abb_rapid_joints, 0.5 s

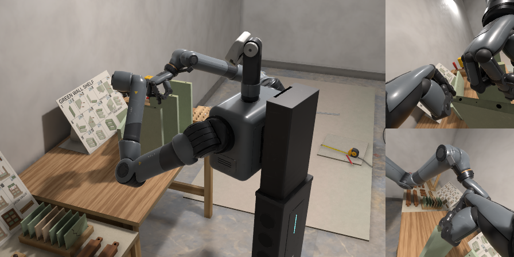R joints 57 57 -35 119 101 -60 2, 501 9 338, -11 34 -94, 36 89 28, 0, tips 35 43 85, 22 35 118, 6 44 75, -13 40 67. L joints 43 33 -17 117 53 -81 25, 597 50 340, 11 -33 -94, -81 52 -28, 0, tips 23 -43 81, 23 -47 124, 6 -44 75, -13 -40 67. Torso joints 620. Base. Camera -660 1115 1092, 57 -66 -48, -76 -65 -1
T_ROB_R: MoveAbsJ [57.4,56.6,-34.8,118.8,100.8,-60.5,2.3], vmax, fine, tool0;
T_ROB_R: g_MoveTo 0.0;
T_ROB_R: Set_thumb [34.9,43.0,84.6];
T_ROB_R: Set_index [22.5,34.9,118.2];
T_ROB_R: Set_middle [5.6,43.8,75.1];
T_ROB_R: Set_ring [-13.1,40.5,66.8];
T_ROB_L: MoveAbsJ [43.1,33.0,-17.2,116.7,53.3,-80.6,24.5], vmax, fine, tool0;
T_ROB_L: g_MoveTo 0.0;
T_ROB_L: Set_thumb [23.2,-43.3,80.9];
T_ROB_L: Set_index [23.5,-47.1,123.8];
T_ROB_L: Set_middle [5.6,-44.0,75.1];
T_ROB_L: Set_ring [-13.1,-40.3,66.9];
Set_torso [620.4];
Set_base [0.0,0.0,0.0];

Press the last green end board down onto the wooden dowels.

T_ROB_R: MoveAbsJ [54.6,55.9,-36.7,118.9,98.5,-58.4,0.5], vmax, fine, tool0;
T_ROB_R: Set_thumb [30.9,37.9,79.6];
T_ROB_R: Set_index [24.5,54.7,126.1];
T_ROB_R: Set_middle [5.6,43.3,75.8];
T_ROB_R: Set_ring [-12.9,39.9,67.3];
T_ROB_L: MoveAbsJ [39.3,31.8,-18.1,116.8,50.9,-78.2,22.6], vmax, fine, tool0;
T_ROB_L: Set_thumb [23.3,-44.0,80.9];
T_ROB_L: Set_index [23.8,-46.9,124.1];
T_ROB_L: Set_middle [5.6,-44.0,75.0];
T_ROB_L: Set_ring [-13.1,-39.8,66.3];
